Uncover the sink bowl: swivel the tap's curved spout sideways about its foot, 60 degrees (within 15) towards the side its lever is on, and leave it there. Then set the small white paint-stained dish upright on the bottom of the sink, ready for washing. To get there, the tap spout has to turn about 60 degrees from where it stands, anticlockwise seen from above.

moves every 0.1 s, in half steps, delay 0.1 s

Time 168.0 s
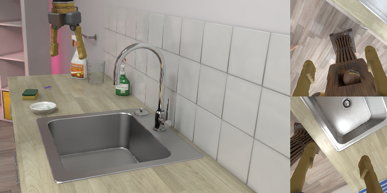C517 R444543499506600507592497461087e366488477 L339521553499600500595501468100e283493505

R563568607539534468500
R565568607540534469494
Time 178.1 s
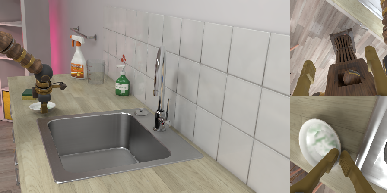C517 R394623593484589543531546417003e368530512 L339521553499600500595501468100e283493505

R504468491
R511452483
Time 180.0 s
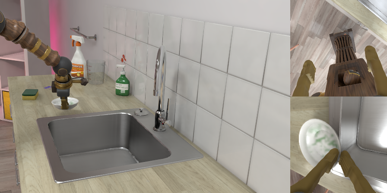C517 R423612577492589545513546412003e379519505 L339521553499600500595500468100e283492505

R616510436500528500500e564550502
R610526438500528500500e564562506
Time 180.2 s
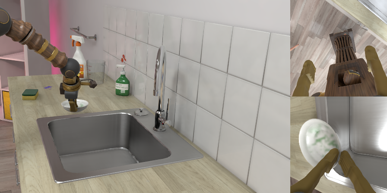C517 R434612572496589546505546411003e385519503 L339521553499600500595500468100e283492505

R603546442500528500500
R589572449500530500500
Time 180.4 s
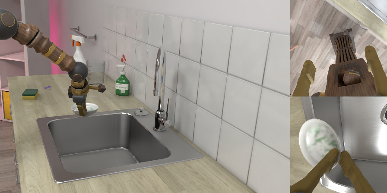C517 R442614568499589546499546411003e390521502 L339521553499600500595500468100e283493505

R573592458500530500500
R550608466502530501500
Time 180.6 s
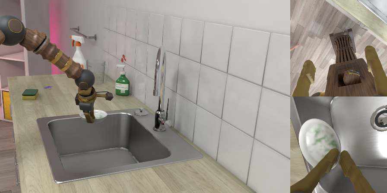C517 R452622563503589545489545412003e396525502 L339521553499600500595500468100e283492505

R532618474503528499500e532618523
R517622483503528499500e520626525
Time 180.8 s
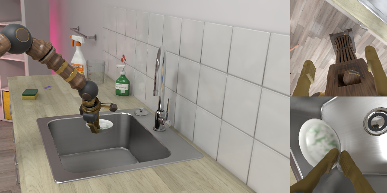C517 R456629561506589545483545412003e401532502 L339521553499600500595500468100e283492505

R507624488500524500500
R502614490500518500500
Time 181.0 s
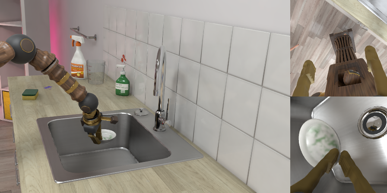C517 R458641560510589544475545414003e403539503 L339521553499600500595500468100e283493505

R497600490
R496578490
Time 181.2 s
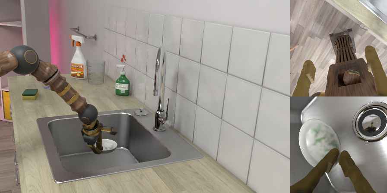C517 R459652559512589543470545416003e405548504 L339521553499600500595500468100e283493505

R495556491503502499500
R497536492
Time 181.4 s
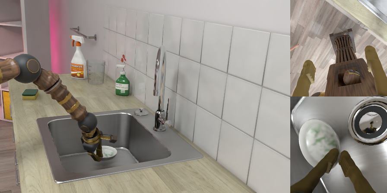C517 R459661559513589543469545416003e406555504 L339521553499600500595501468100e283493505

R497520492
R497508492
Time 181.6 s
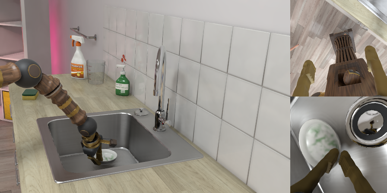C517 R459664559513589543468545416003e407559503 L339521553499600500595501468100e283493505

hold
hold
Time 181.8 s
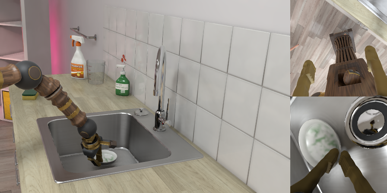C517 R459666559513589543469545417003e407560503 L339521553499600500595501468100e283493505

hold
R498496488
R498496488500500500514
hold
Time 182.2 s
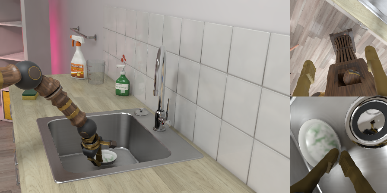C517 R459666559514589543469545417003e407560503 L339521553499600500595501468100e283493505

R497496490
hold
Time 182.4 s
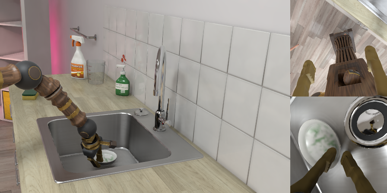C517 R459666559513589543469545416020e407560503 L339521553499600500595501468100e283493505

R497492490
R497482486
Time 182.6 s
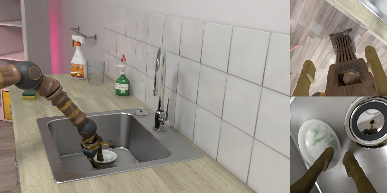C517 R459666559513589543469545416020e407560503 L339521553499600500595501468100e283493505

R496464483502500501508
R494438478e486470507
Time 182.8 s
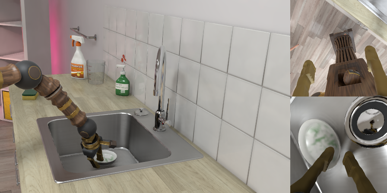C517 R458665559513589543469545416020e407559503 L339521553499600500595501468100e283493505

R493416474501500498520e481450510
R494394476e475436509
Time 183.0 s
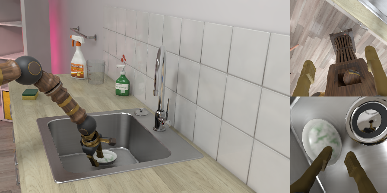C517 R458661558513589543469545416028e407554503 L339521553499600500595501468100e283493505

R495384479500500500517e469434507
R498376484e463436507
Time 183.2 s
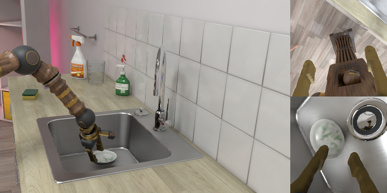C517 R458652556513589543469545416042e406546503 L339521553499600500595501468100e283493505

R497376486500502500514e460444508
R496384488e458454507
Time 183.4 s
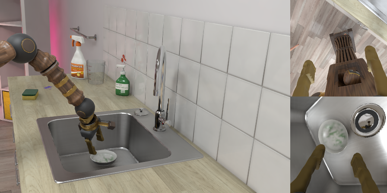C517 R457642555513589543469545416055e403537502 L339521553499600500595501468100e283492505

R497396490500500500505e462468509
R497418492e470486512
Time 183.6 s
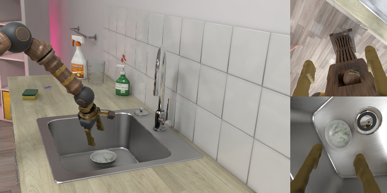C517 R457631555514589543469545417066e400529501 L339521553499600500595501468100e283493505

R498442493
R498468493
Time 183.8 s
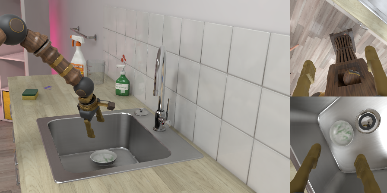C517 R457623555513589543469545416070e397524500 L339521553499600500595501468100e283492505

hold
hold
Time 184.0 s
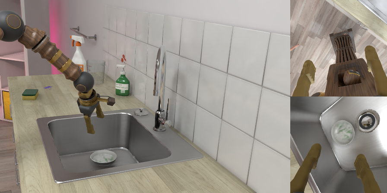C517 R457620554513589543469545416070e396522500 L339521553499600500595501468100e283492505

hold
hold
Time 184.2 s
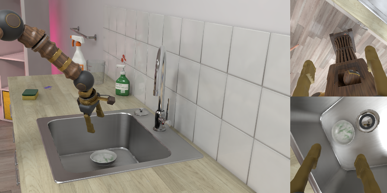C517 R457619554513589543469545416070e396521500 L339521553499600500595501468100e283492505

hold
hold
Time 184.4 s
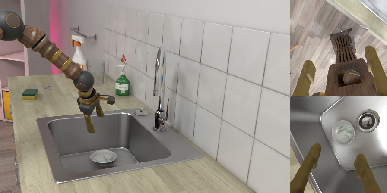C517 R457619554513589543469545416070e396522500 L339521553499600500595501468100e283492505

hold
hold
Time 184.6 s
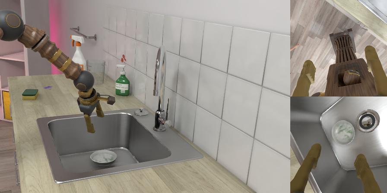C517 R457619554513589543469545416070e396522500 L339521553499600500595501468100e283492505

hold
hold
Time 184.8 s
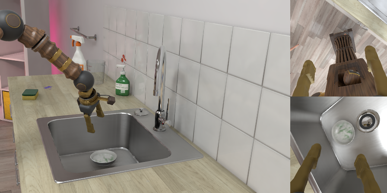C517 R457619554513589543469545416070e396522500 L339521553499600500595501468100e283492505

done
